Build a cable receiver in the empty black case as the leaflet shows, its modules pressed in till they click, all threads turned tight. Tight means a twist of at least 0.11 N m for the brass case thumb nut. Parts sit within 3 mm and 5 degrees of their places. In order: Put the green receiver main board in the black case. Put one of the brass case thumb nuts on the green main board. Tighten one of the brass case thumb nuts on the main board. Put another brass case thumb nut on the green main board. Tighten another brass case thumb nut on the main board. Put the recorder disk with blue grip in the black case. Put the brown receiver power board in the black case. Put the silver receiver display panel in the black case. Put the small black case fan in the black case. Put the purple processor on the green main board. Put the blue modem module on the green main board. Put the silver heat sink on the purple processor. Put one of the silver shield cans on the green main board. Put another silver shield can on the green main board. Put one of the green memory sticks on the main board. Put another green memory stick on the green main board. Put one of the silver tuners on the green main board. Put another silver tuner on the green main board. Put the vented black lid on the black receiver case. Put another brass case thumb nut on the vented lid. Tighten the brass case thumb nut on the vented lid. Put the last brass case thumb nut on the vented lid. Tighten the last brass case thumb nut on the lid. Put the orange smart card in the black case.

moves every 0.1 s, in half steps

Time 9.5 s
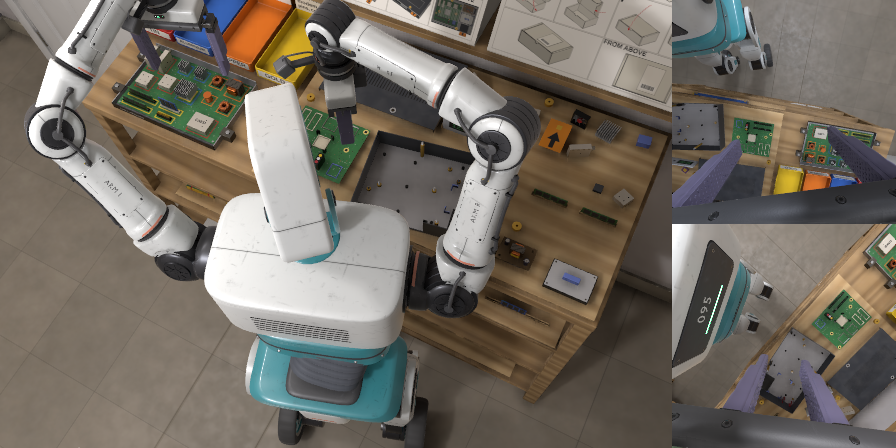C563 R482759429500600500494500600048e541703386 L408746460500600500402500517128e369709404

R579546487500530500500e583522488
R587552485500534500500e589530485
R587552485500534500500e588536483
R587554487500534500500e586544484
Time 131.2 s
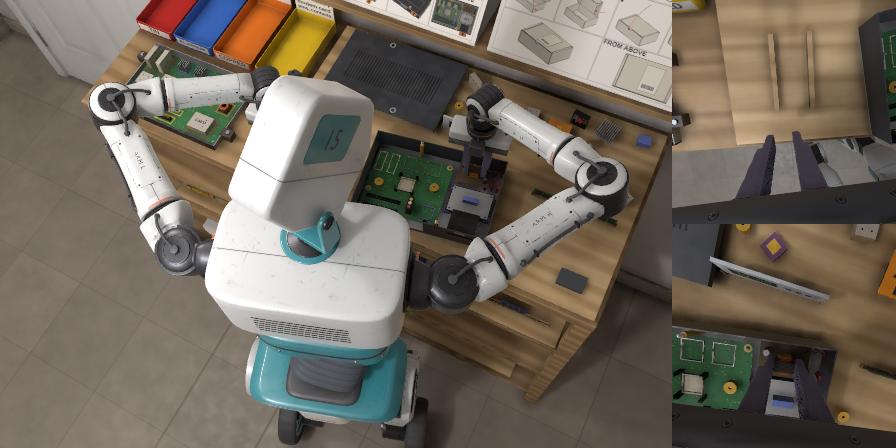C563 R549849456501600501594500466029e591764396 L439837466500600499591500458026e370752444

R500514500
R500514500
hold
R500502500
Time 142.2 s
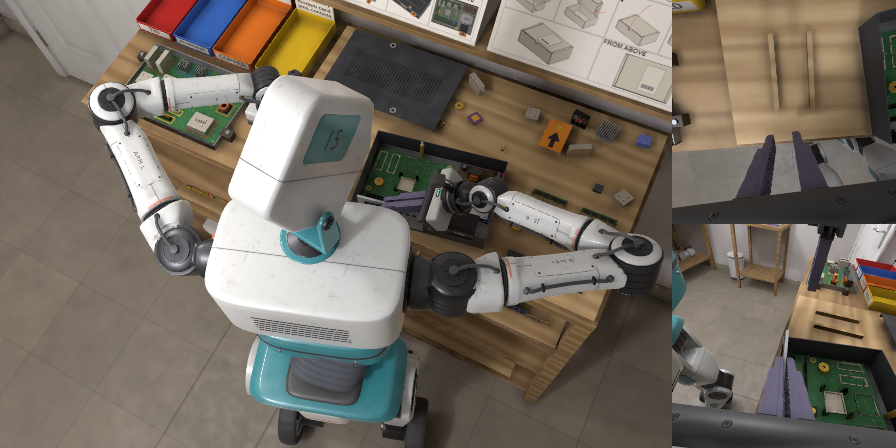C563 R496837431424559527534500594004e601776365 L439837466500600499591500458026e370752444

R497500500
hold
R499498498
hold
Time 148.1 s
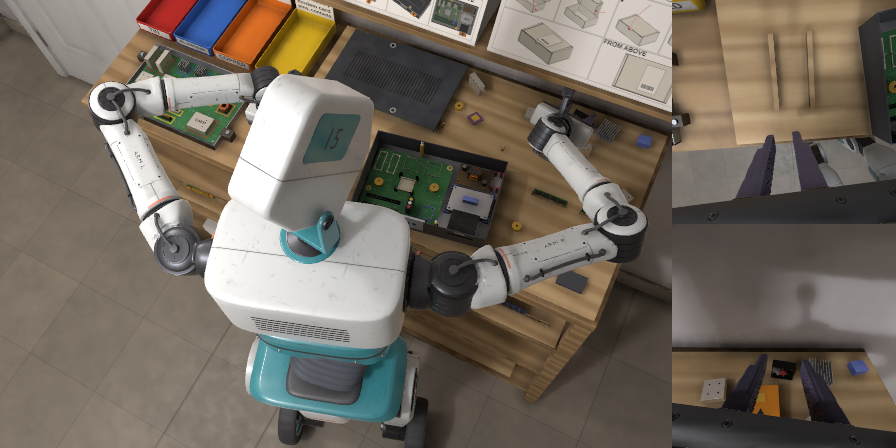C563 R614843490549562562579500438050e598776380 L439837466500600499591500458026e370752444

R503508505
R511518509500502500500
R514524512
R512526513
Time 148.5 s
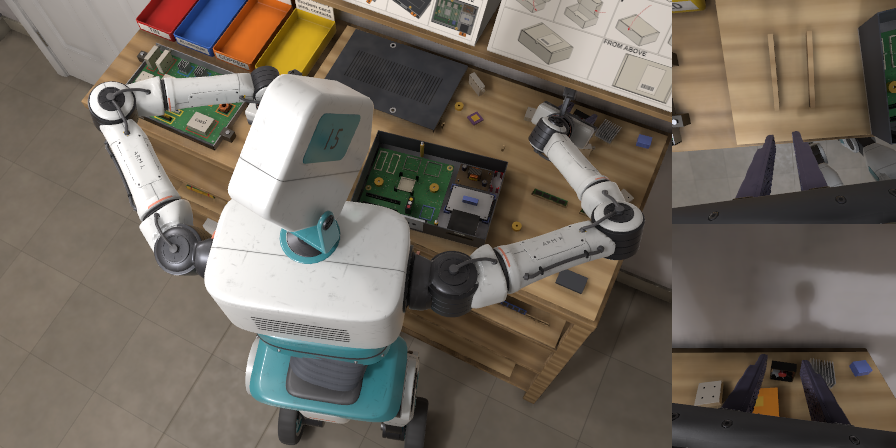C563 R616847492549562561578500437050e597778382 L439837466500600499591500458026e370752444

R511522512
R509518509
R503510505
hold
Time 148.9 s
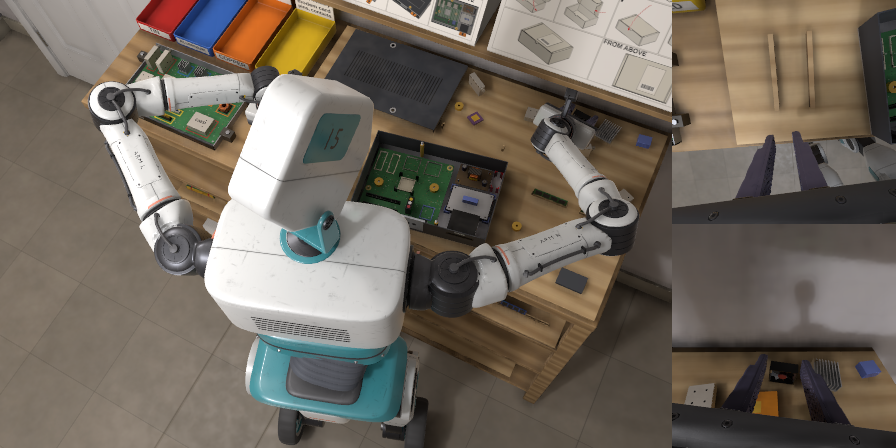C563 R617851494549562561578500437050e596779384 L439837466500600499591500458026e370752444

R500500500
R502500499500500500460
R502500499500500500460
R500500500500500500460
hold
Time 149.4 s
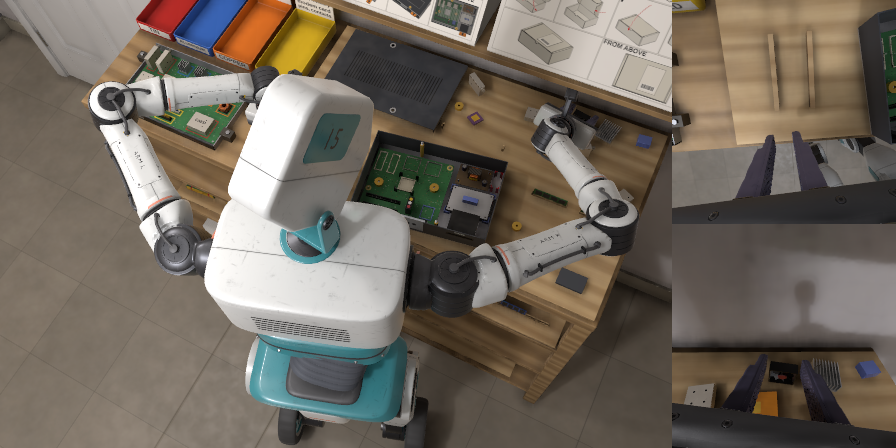C563 R617850494549562561578500438049e596780384 L439837466500600499591500458026e370752444

R500500500500500500460
R500500500500500500490
R500500500500500500490
R500500500500500500490
R500498500502502499500
R502484496503504498500
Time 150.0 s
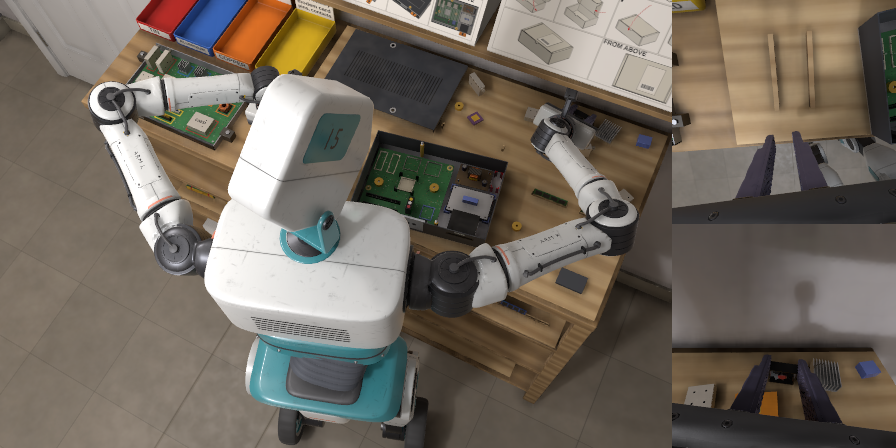C563 R617850494550561561578500437039e596780384 L439837466500600499591500458026e370752444

R502468489507510495500
R502456469509518491500
R498452450510526490500
R488462425503528498500e510486473
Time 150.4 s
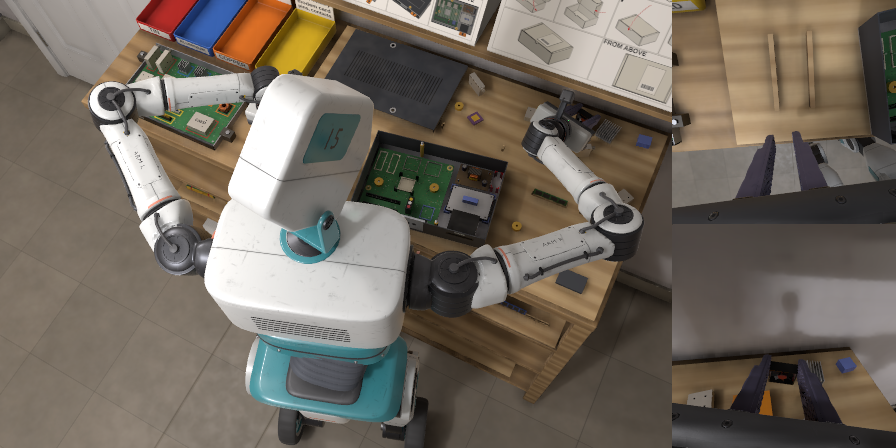C563 R618842487560555558569500428039e598779381 L439837466500600499591500458026e370752444

R475482403495528506500e511482467
R466494394489526513500
R463500394489522513500
R458504397495520506500
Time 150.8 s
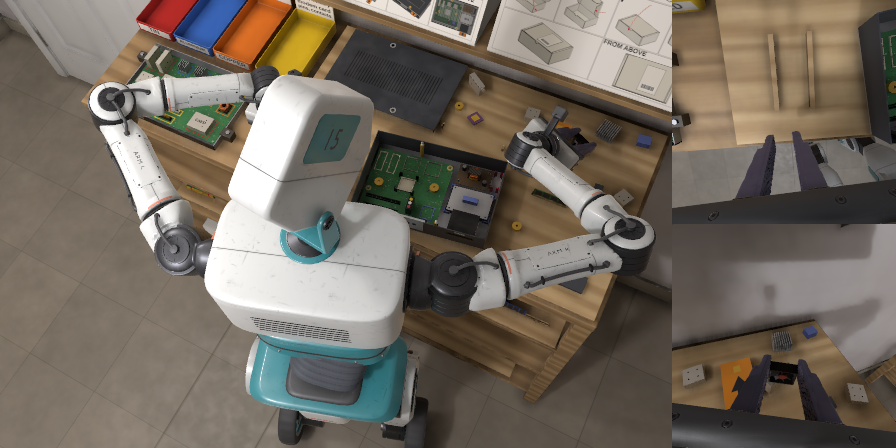C563 R611839465566562543555501416039e600776372 L439837466500600499591500458026e370752444

R453508401499518498500
R450510403501516494500
R451512404501516494500
R456514411501524494500e498510518
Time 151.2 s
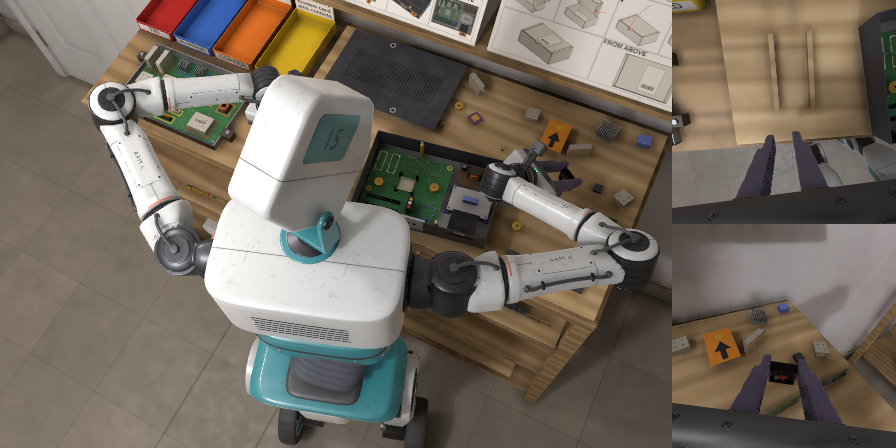C563 R600840444572559536544501410039e601778367 L439837466500600499591500458026e370752444

R464516422499530496500e493510542
R476516446497534500500
R487516465497538502500
R490518473498538504500e484502556
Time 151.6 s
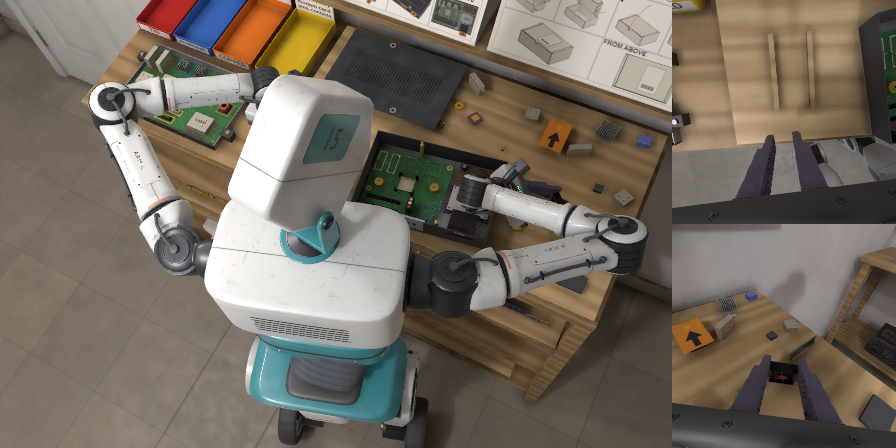C563 R594843431579559516520500402039e598781377 L439837466500600499591500458026e370752444

R490518473499538506500e484478556
R491516474501536504500e483472552
R493514476500534503500e485484540
R494520482500526503500e487496529
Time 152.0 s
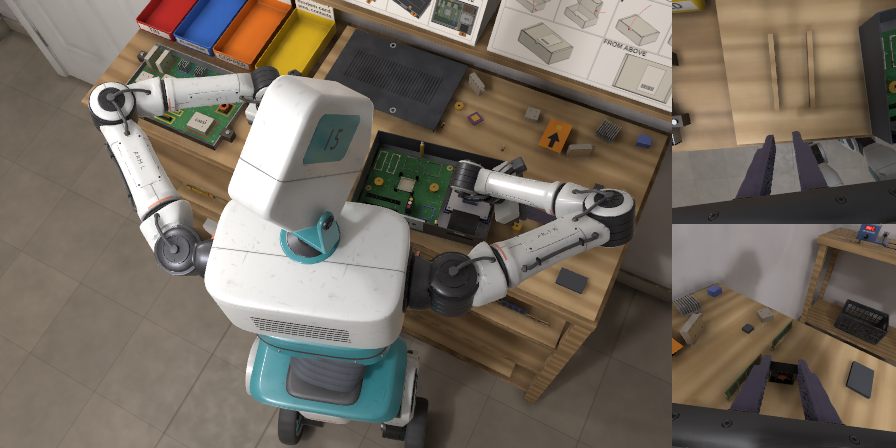C563 R592847425579561494492500400039e595777388 L439837466500600499591500458026e370752444

R496526491500516503500
R497518495
hold
hold
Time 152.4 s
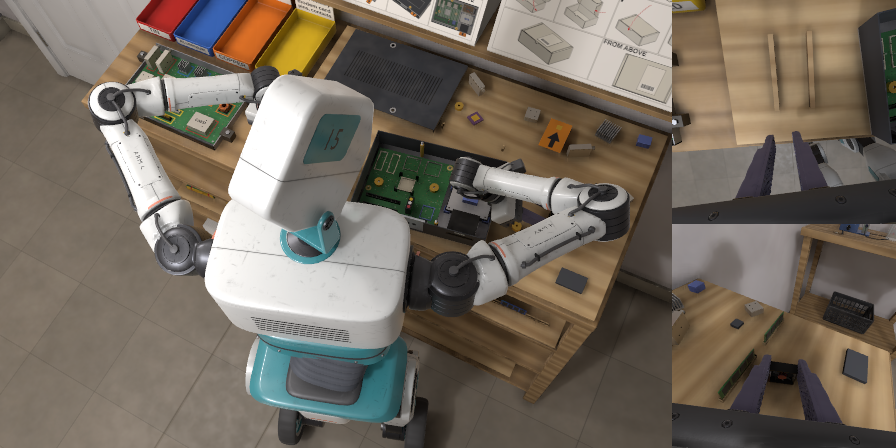C563 R592850424578562488485500401039e594777390 L439837466500600499591500458026e370752444

hold
hold
hold
R500500500500500500511
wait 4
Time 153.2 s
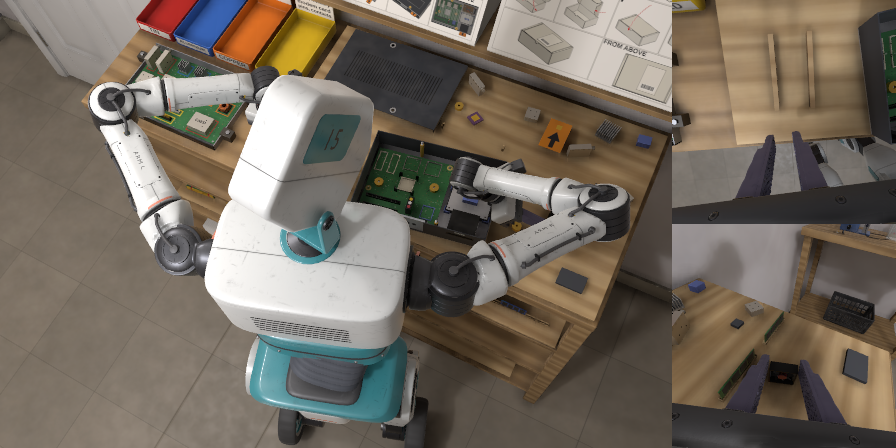C563 R592850424578562489485500401050e594777390 L439837466500600499591500458026e370752444

hold
R500496500
R500488500
R500480500
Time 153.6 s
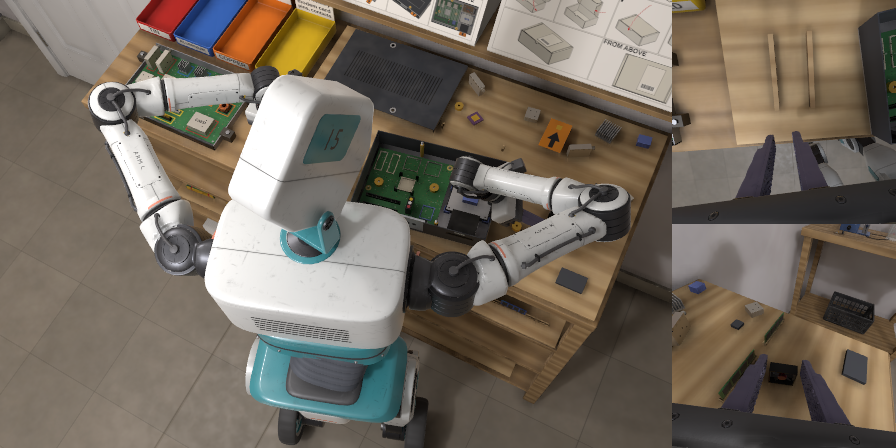C563 R592849424578562489485500401050e594777390 L439837466500600499591500458026e370752444

R500476500e500484500
R500478500501500504500e504478492
R498484501503500510500e512480479
R497490500502500520500
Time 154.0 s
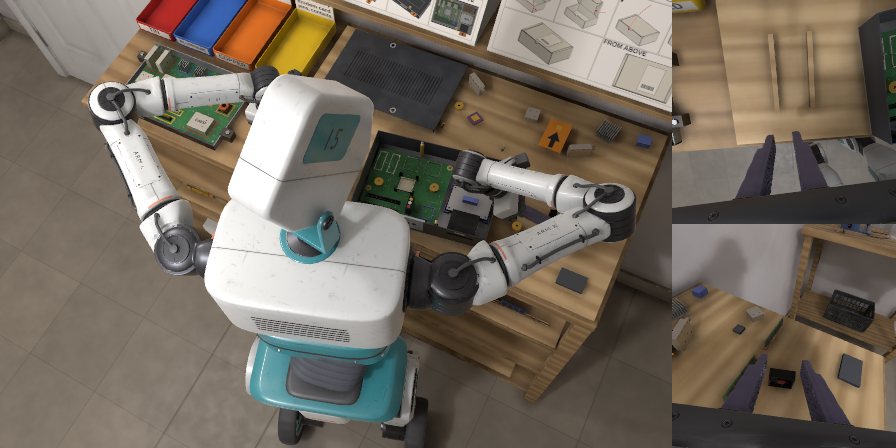C563 R592845424575565489486500401050e595773387 L439837466500600499591500458026e370752444

R496496501504500529500
R496496501506500535500
R496496501505500538500
R494496502505500538500
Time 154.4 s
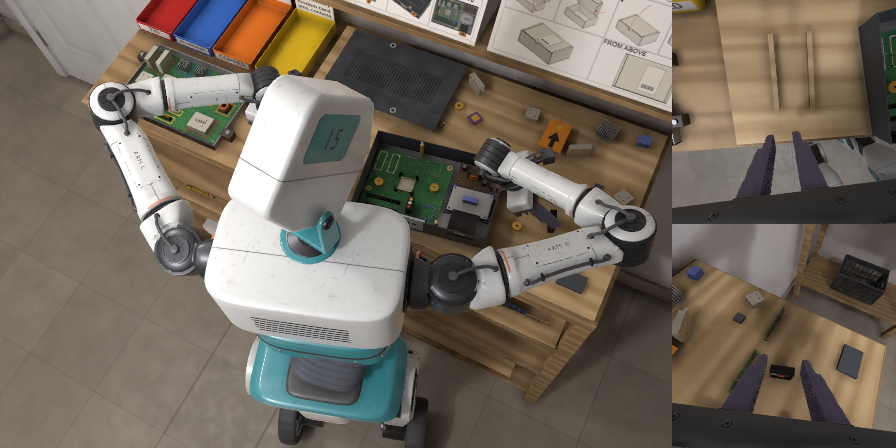C563 R591844424556582492486500401050e600771373 L439837466500600499591500458026e370752444

R494494502507500537500
R493494500507500537500
R493494500504500537500
R494500502504500529500
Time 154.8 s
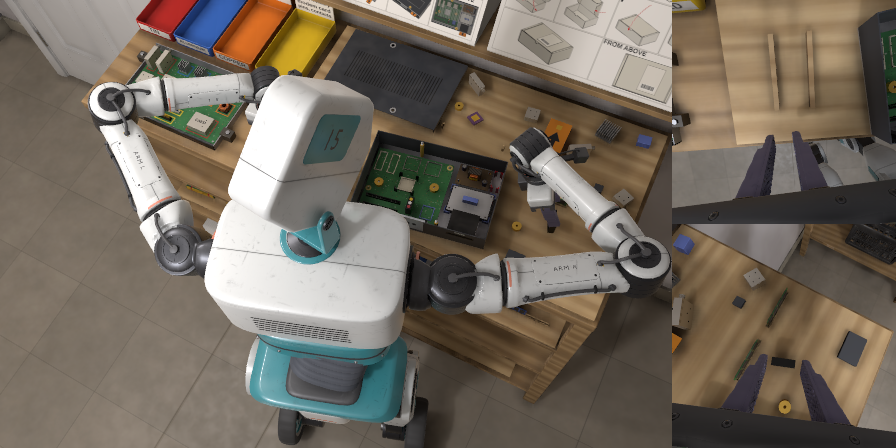C563 R589842424530595495486500401050e602771360 L439837466500600499591500458026e370752444

R498512501504500519500
R502516499503500510500
R502510499
hold
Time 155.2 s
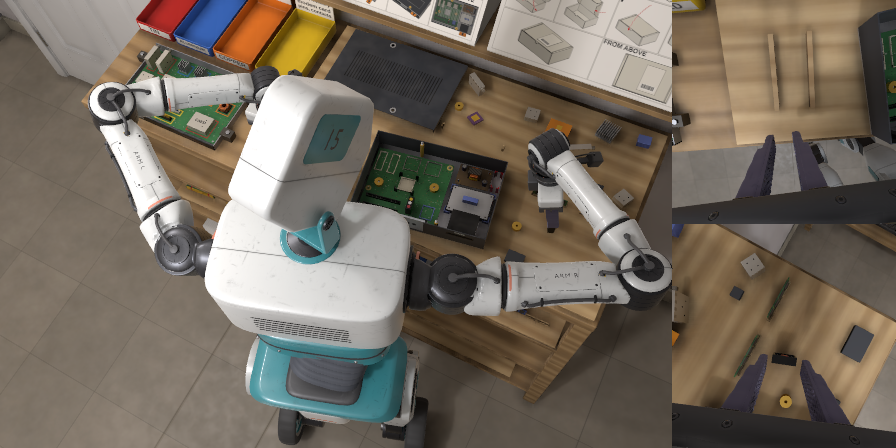C563 R589845424521598498486501401050e602772356 L439837466500600499591500458026e370752444

hold
hold
R500516500498500501500
R502532499
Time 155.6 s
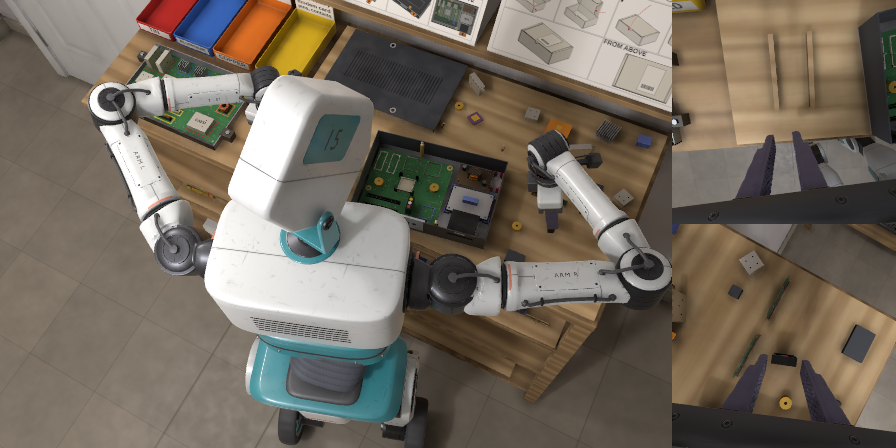C563 R589847424520598497486500401050e602772356 L439837466500600499591500458026e370752444

R504536499
R504530499500502500500
R502516499
hold
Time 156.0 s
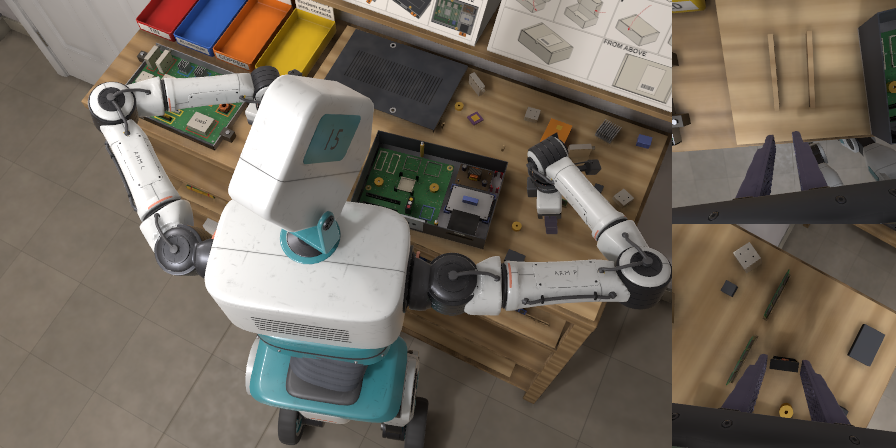C563 R590852424520598496485500401050e602773357 L439837466500600499591500458026e370752444

R500500500
R500500500500500500460
R500500500500500500460
R500500500500500500460
hold
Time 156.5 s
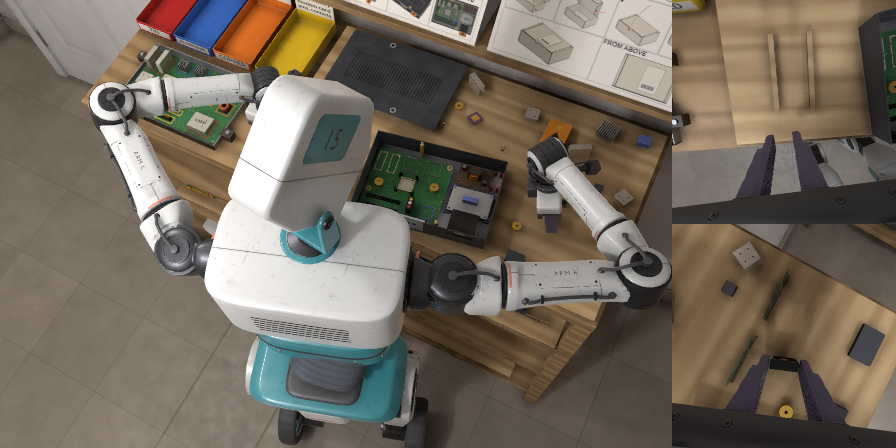C563 R590852424520598496485500401040e602773357 L439837466500600499591500458026e370752444

R500500500500500500460
R500500500500500500490
R500500500500500500490
R500500500500500500490
R498498501
R495484506
R488466514
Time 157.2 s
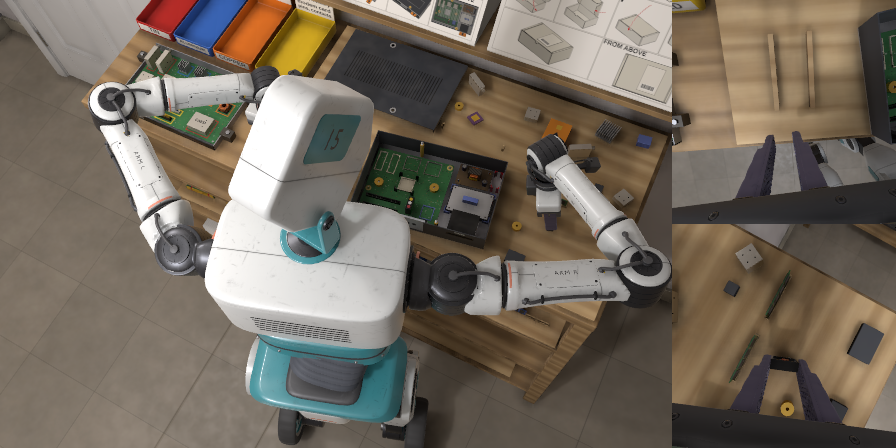C563 R589850425520598497485500401039e602773357 L439837466500600499591500458026e370752444

R474446526
R462434540e494476551
R455428547
R452430549500502500500
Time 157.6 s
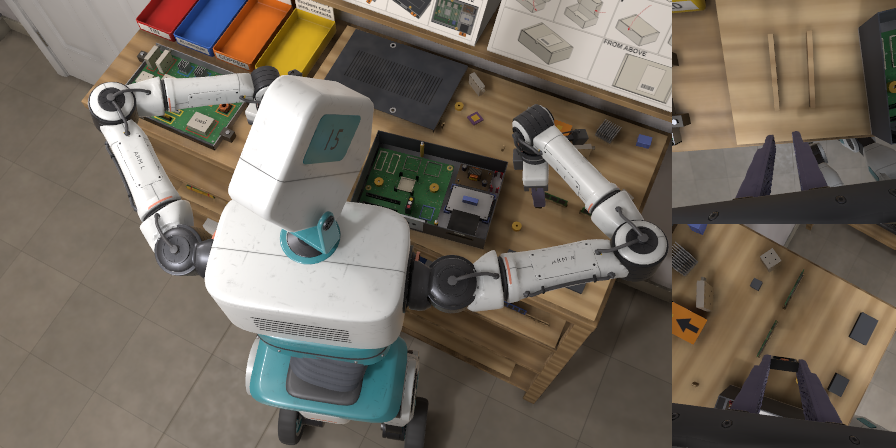C563 R580835434520598497485500401039e601768367 L439837466500600499591500458026e370752444

R447444553500508500500
R440460560500514500500
R434480567500520500500
R435504564500524500500
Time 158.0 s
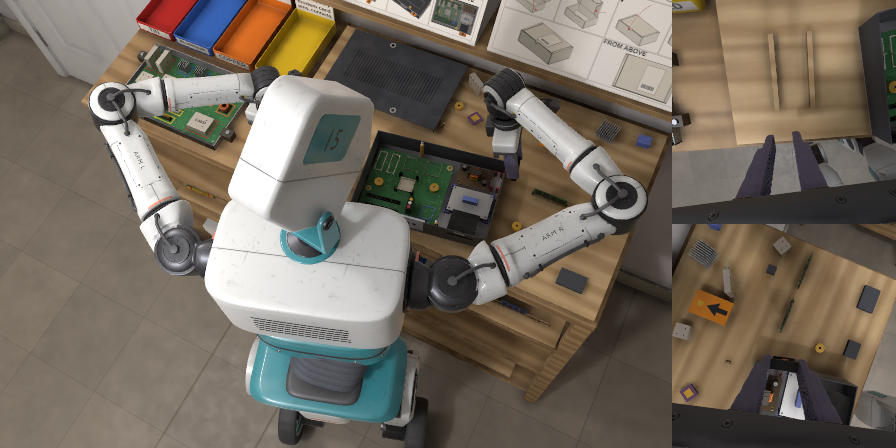C563 R566828447520598493472499404039e595763386 L439837466500600500591500458026e370752444

R453542544500518500500
R477570523503508500500
R493566507503502500500e497518510
R500546500
